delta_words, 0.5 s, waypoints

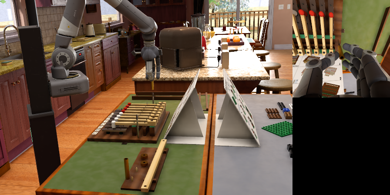R 9 398 1818, 3 99 11, 21 -11 97, 12, tips 0 -18 175, 30 13 177, 0 17 178, -30 15 177. Base. Camera 627, -2 27 96, 100 6 0

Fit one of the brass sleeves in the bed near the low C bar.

R down 17 away 1 tipaway 0 close 12t500504499i500500500m500495498r500500500 B500500500
